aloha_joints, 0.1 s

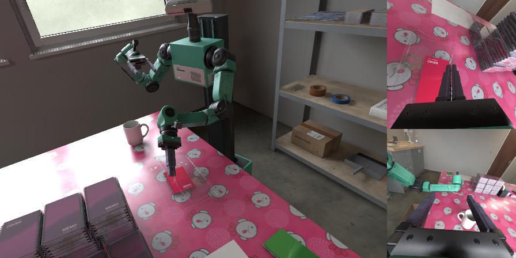R joints 14 33 13 130 -80 81 -36, 352 -61 1047, 29 92 -25, 96 -27 11, 80. L joints 30 21 -24 83 -19 -79 -78, 617 366 817, 56 59 -58, 82 -29 50, 2. Torso joints 636. Camera 1006 926 1393, -58 -63 -51, -68 72 -11
[0.531, 0.362, -0.415, 1.444, -0.334, -1.384, -1.354, 0.02, 0.241, 0.571, 0.221, 2.277, -1.399, 1.411, -0.620, 1.00, 0.636]

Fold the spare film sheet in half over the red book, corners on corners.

[0.566, 0.334, -0.441, 1.346, -0.343, -1.325, -1.317, 0.00, 0.241, 0.570, 0.220, 2.277, -1.398, 1.411, -0.621, 1.00, 0.636]
